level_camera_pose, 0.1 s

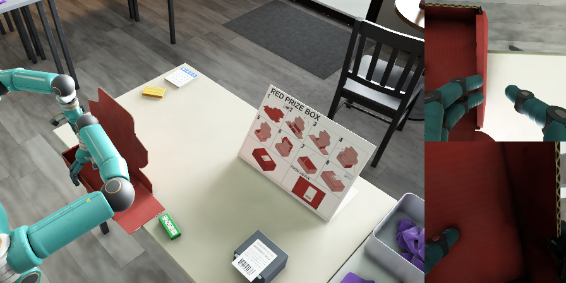R -419 1088 881, -14 99 -7, -83 -15 -53, 90, tips 0 -54 143, 12 54 147, -12 53 146. L -474 1020 1015, 0 100 1, -68 -1 73, 26, tips 0 21 145, 12 -23 146, -12 -22 147. Base. Camera 1913, 1 72 70, 100 -2 0
R395772470486599493417485447090t500500500i500500500m500500500 L381755504500600501432499573026t500500500i500500500m500500500 B500500500

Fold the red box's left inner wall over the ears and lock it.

R395775470483598489417480447091t500497500m500497500 L382758504499600502432498573026i500502500m500501500
